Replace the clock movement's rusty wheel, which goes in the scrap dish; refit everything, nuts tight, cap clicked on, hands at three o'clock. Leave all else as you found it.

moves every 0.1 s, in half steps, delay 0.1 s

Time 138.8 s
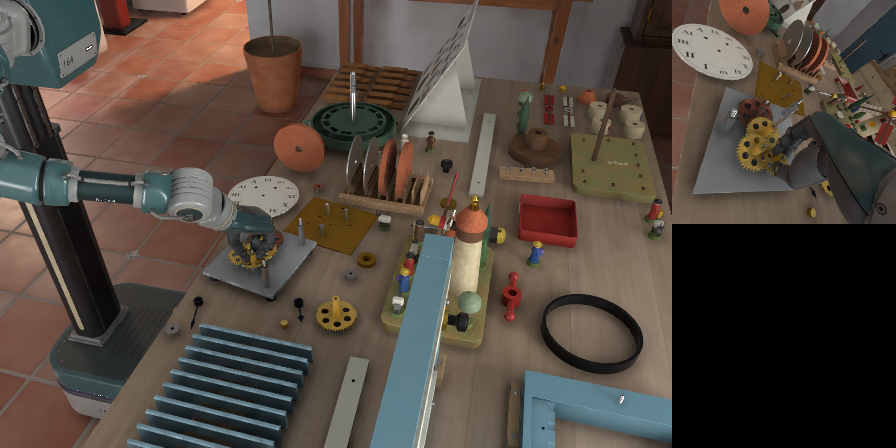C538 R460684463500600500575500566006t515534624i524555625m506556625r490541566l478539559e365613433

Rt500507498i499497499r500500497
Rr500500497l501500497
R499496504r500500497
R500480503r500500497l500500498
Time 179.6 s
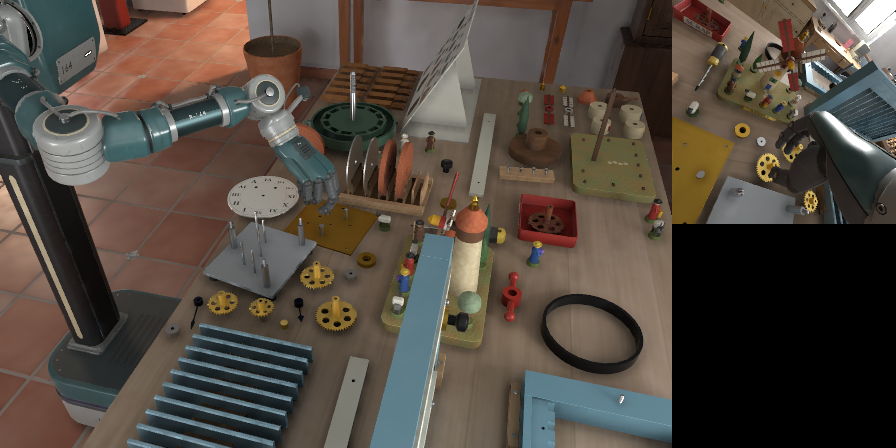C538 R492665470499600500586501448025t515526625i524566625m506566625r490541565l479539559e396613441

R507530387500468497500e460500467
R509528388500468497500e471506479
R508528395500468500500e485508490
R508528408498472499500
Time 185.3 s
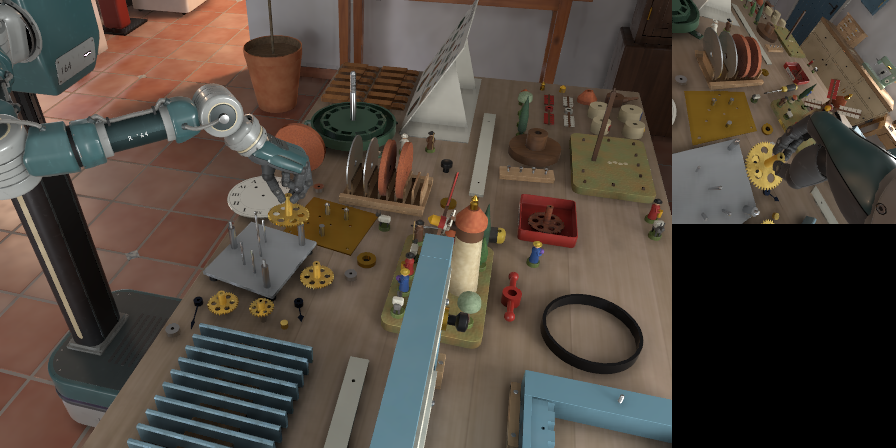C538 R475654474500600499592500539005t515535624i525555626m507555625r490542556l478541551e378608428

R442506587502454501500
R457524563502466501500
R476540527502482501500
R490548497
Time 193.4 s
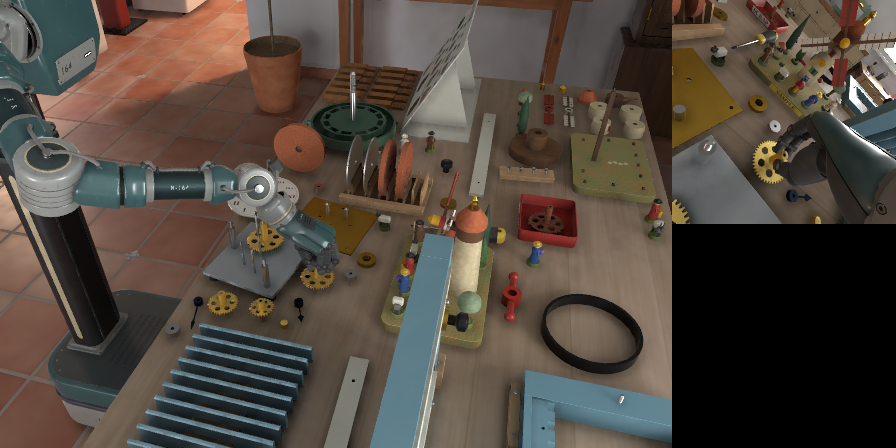C538 R491692461500600500599500489005t515537624i524558625m506557625r491540563l479539557e389624440

Ri499494498l500500498
R497496503r500500497l500500498
R497480503
R497460503r499501497l500501498
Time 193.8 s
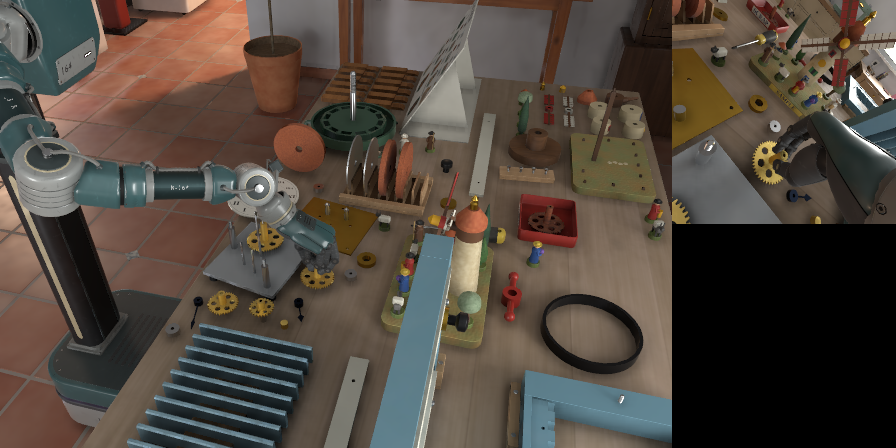C538 R491691461500600500599500489005t515537624i524557625m506556625r491540559l479539554e389623439

R495442506
R487432510e493468484
R472424516r500501499l500501499e483462476
R455420523500498500500
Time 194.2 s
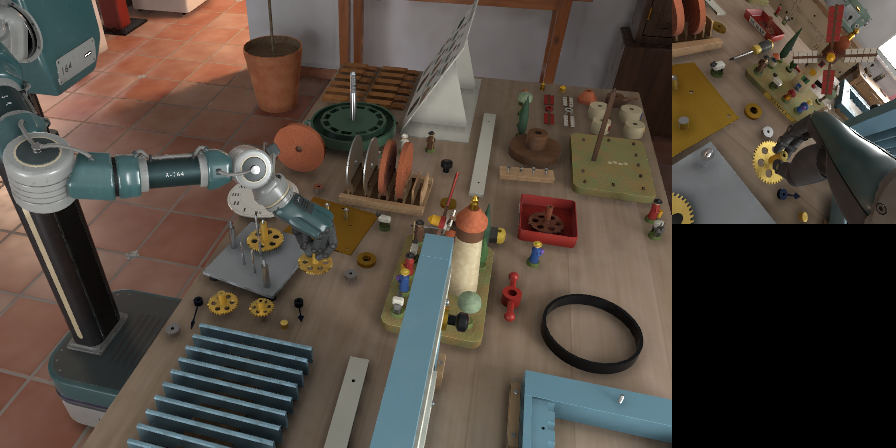C538 R489678463500600499599499489005t515537624i524557625m506556625r490541557l479540552e386617435

R438414532502496501500
R428408537r500501499l500501499
R423408540499496502500
R426410540499496502500
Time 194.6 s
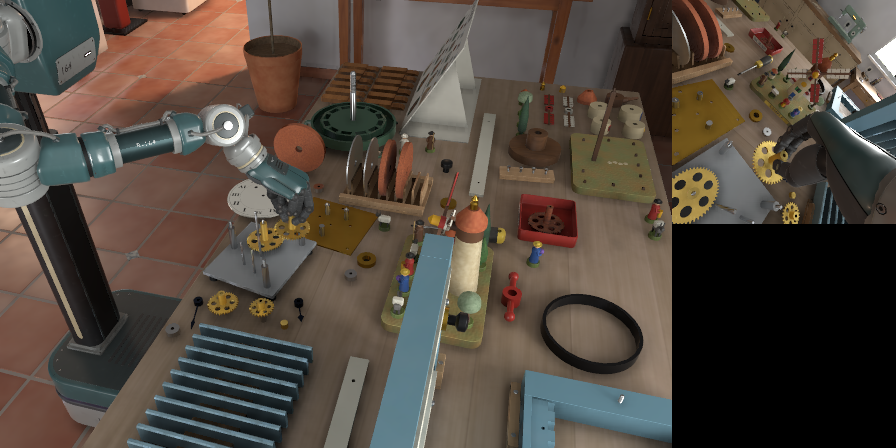C538 R476660469501600500600499490005t515537624i524557625m506556625r490542556l478542551e377610428

R431430537e471466482
R443456531502498501500
R466496519
R488528508
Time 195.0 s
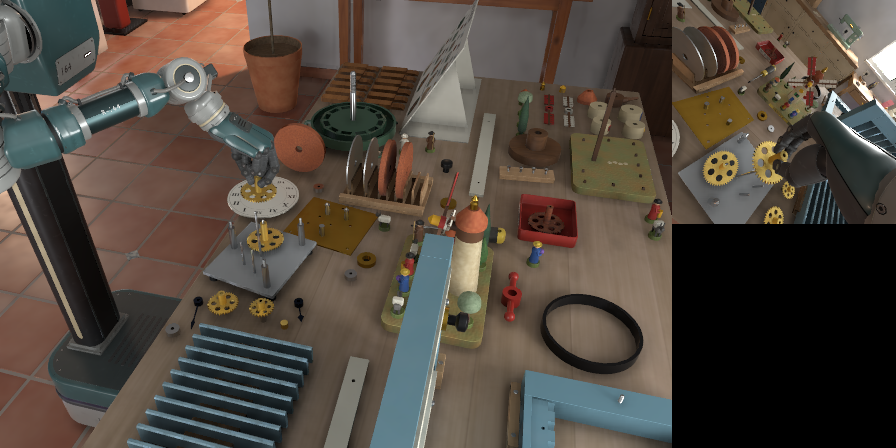C538 R462648476501600499600499493005t515537624i524557625m506556625r490542556l478542551e372605425

R499540502
R499530502
R497514503
hold
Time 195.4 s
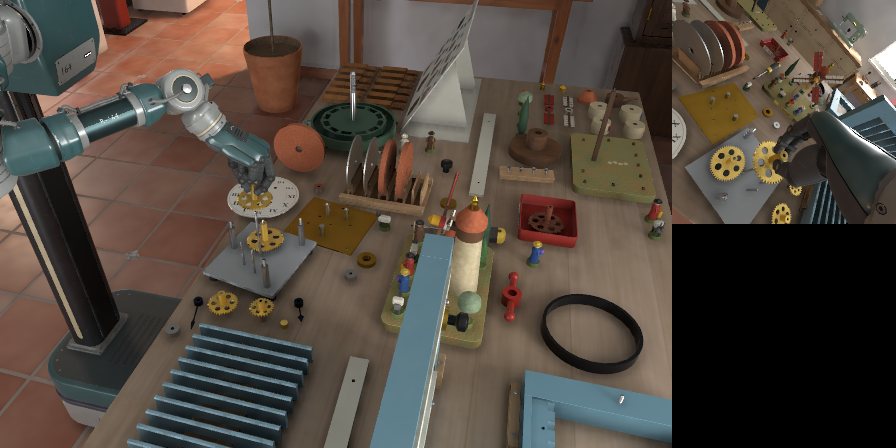C538 R462655476500600500600500492005t515537624i524557625m506556625r490542556l478542551e372608426

hold
R499502502
R498506499500498500500
R500508497
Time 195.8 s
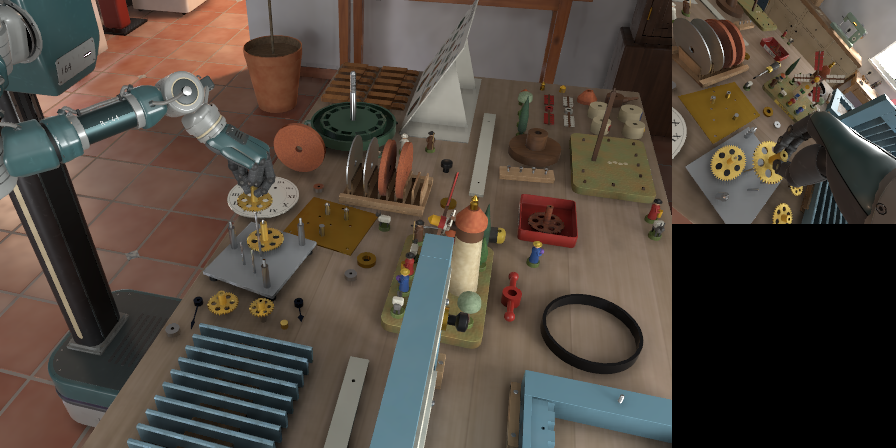C538 R462655476500600500600500493005t515537624i524557625m506556625r490542556l478542551e371608426

R498508499
R499508502
R497508503
R497508503
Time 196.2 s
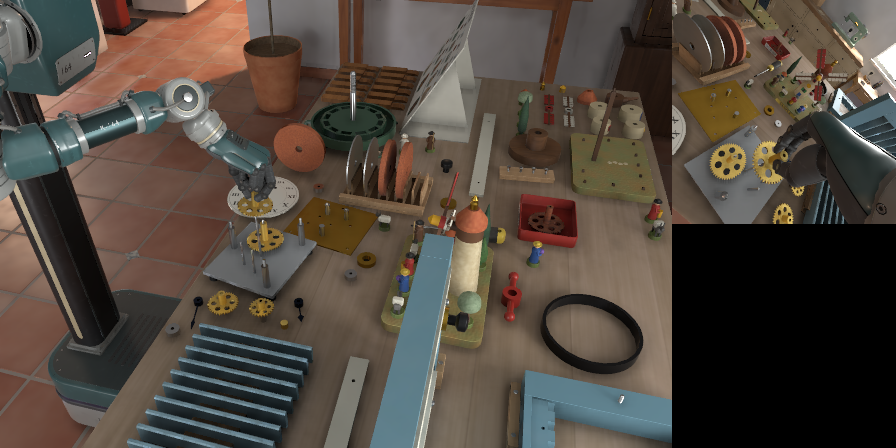C538 R462658475500600500600500493005t515537624i524557625m506556625r490542556l478542551e371609425

hold
hold
hold
R499512502
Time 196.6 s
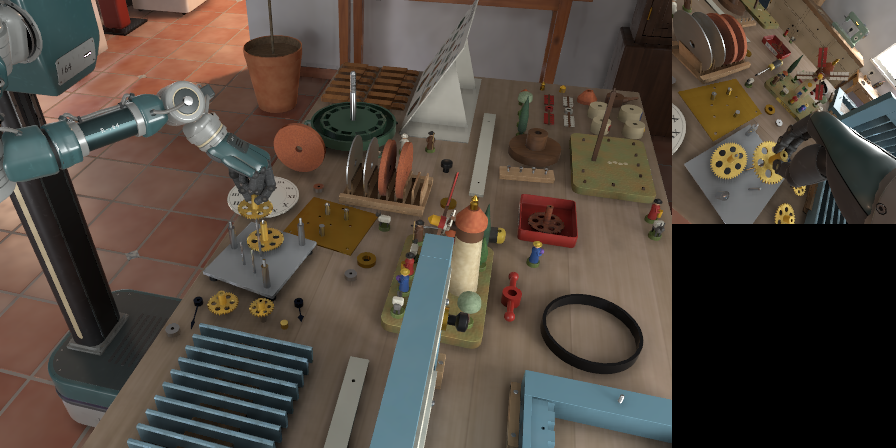C538 R462659475500600500600500493005t515537624i524557625m506556625r490542556l478542551e371609426

R499528502
R497544503
R499562502i499497499r500501500
R502566501
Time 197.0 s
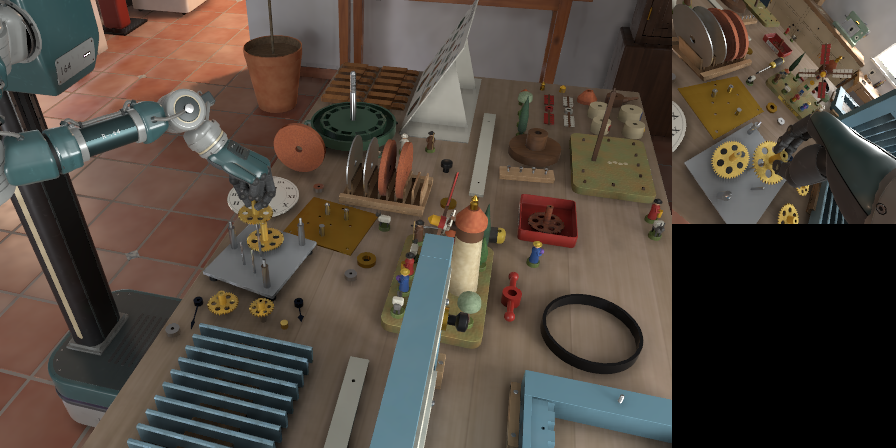C538 R462666475500600500600500493005t516536624i524557625m506555625r490542556l478542551e371613426

R502562501
R500560500e502518507
R500556500
R500544500
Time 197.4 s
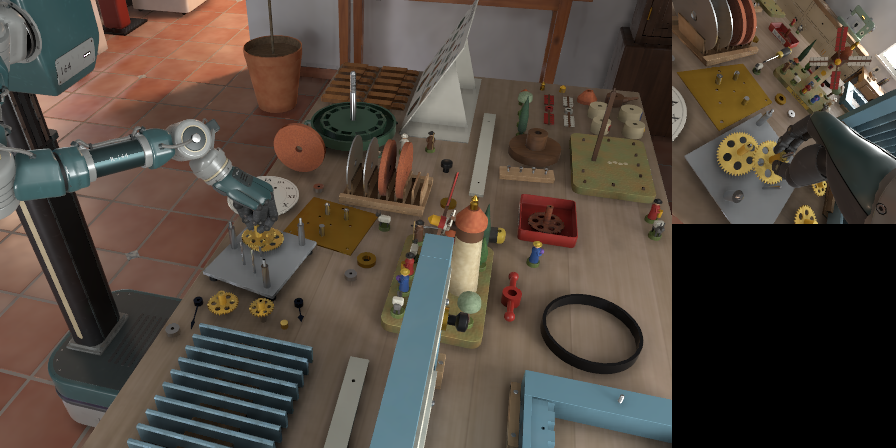C538 R462681475500600500600500494005t516536624i523557625m506554625r490543556l478542551e371618428

R500532500t500508498m500498499
R499516502t500503500i500499500m500499500
Rt500499500i500501500m500501500
Rt500499500i500501500m500501500
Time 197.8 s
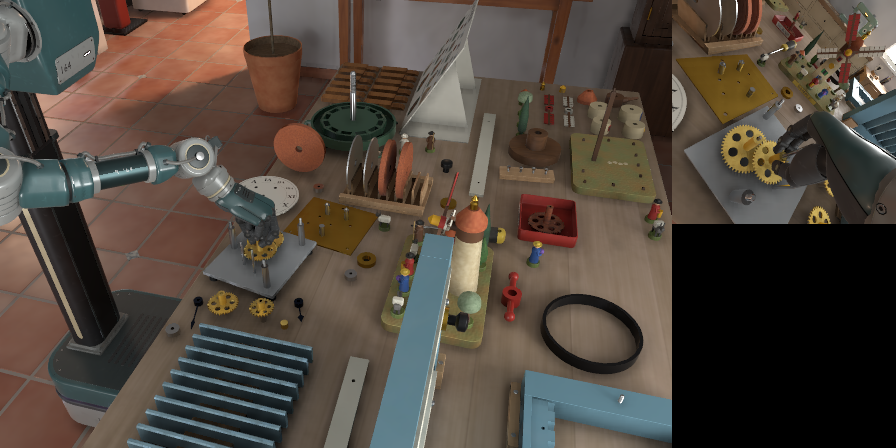C538 R462686475500600500600500493006t516534625i524557625m506555625r490543556l478542551e371620428

Rt500498500i500502500m500502500
Ri500503500m500503500
R500498503t500495499i500506500m500508500r500499501l500499501
Rt499493499i500507500m500510500r500497503
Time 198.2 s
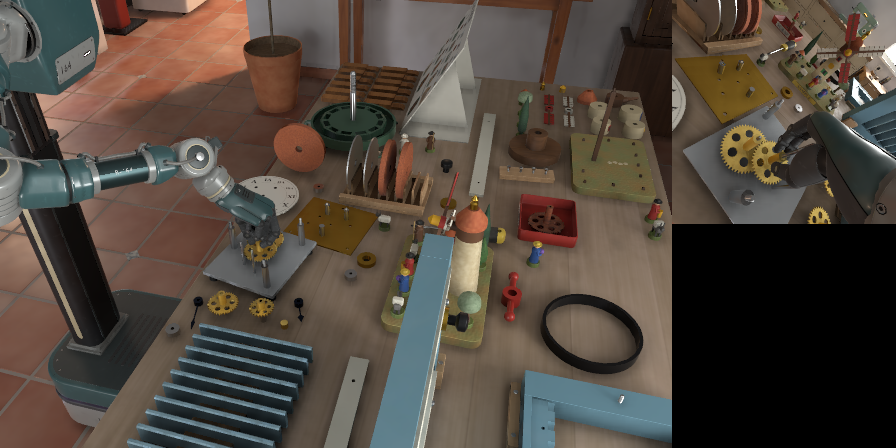C538 R462686475500600500600500493011t516532625i524560625m506558625r490543556l478542551e371620428

Rt499495499r500498506l501498505
Rt499498500l501499503
Ri500501500r500500503l501499506
Rr500500502
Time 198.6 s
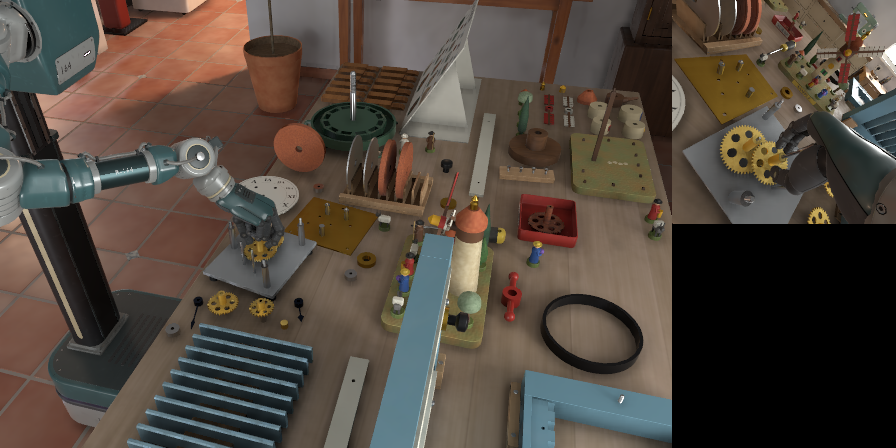C538 R462686475500600500600500493025t515527624i524566625m506567625r490540562l479540556e371620428

Rr500500502l500499504
Rr500500502
Rr500500502
R499496502r500500502
R499482502
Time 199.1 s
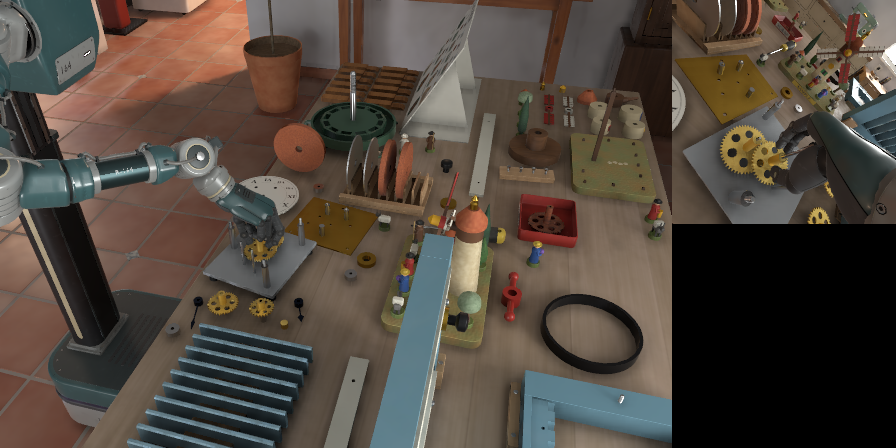C538 R462685475500600500600500493025t515527624i524566625m506567625r490540565l478539560e371620428

R499462502
R497444503
R497432503
R499428502
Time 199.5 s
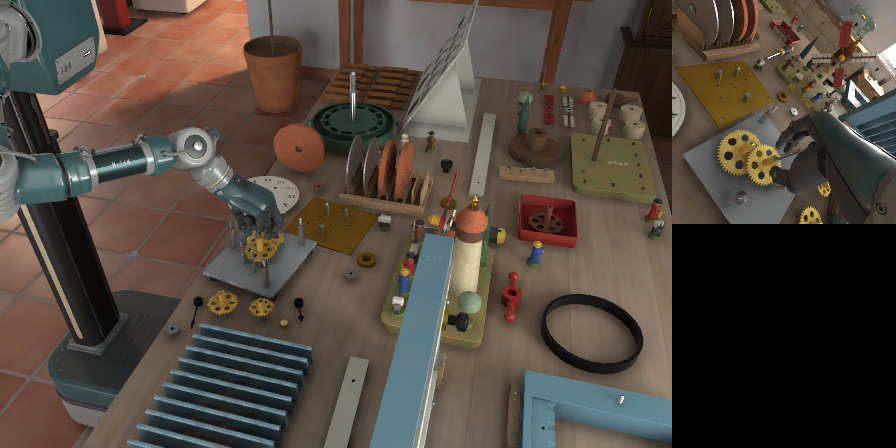C538 R462675475500600500600500493025t515527624i524566625m506567625r490540566l479539560e370616427

R499428502
R494436492e490468490
R486448476e480466486
R469482446
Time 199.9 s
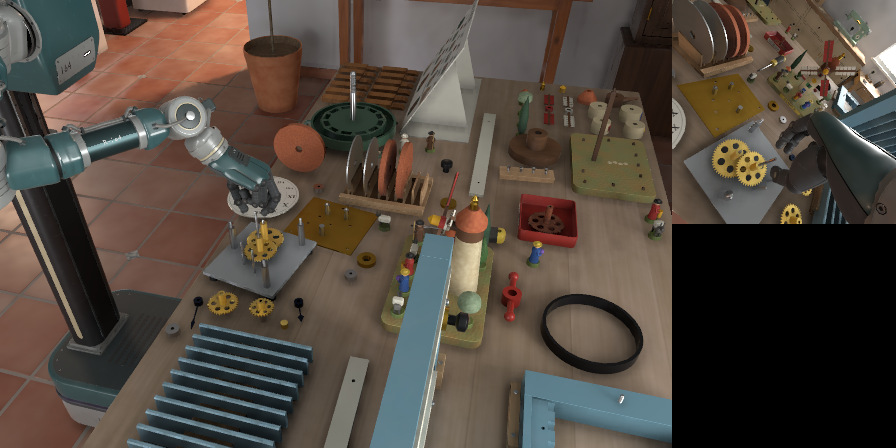C538 R461662473500600500600500493025t515527624i524566625m506567625r490540566l479539560e368609425

R455520422
R446540404
R446544402
R448542406
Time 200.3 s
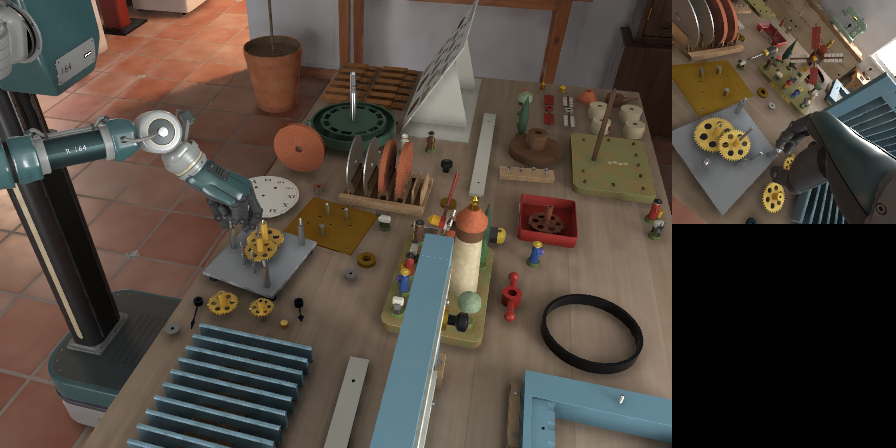C538 R452667455500600500600500493025t515527624i524566625m506567625r490540566l479539560e350607420

R453542415
R469548443
R483552473499502502500
R494544492
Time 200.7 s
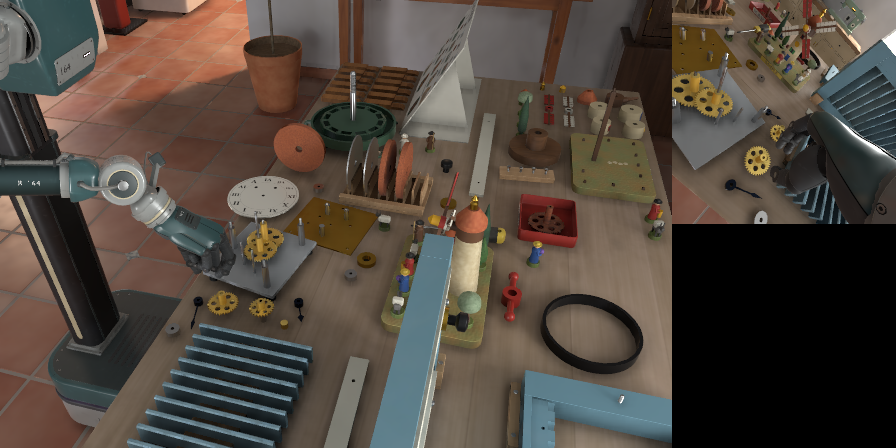C538 R443678439500600500600500493025t515527624i524566625m506567625r490540566l479539560e342607420

R497530500
R498516506
R499504504
hold
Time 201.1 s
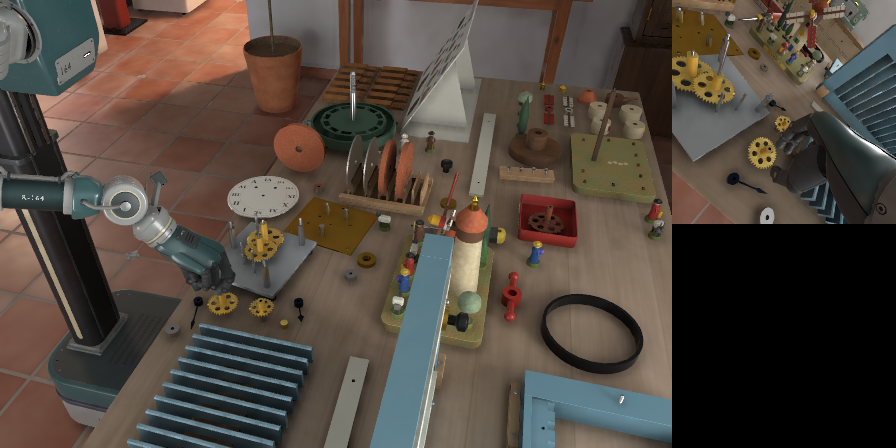C538 R443683439499600500600501493025t515527624i524566625m506567625r490540566l479539560e343608420

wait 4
R500498503
hold
hold
hold
R506506508500498500500
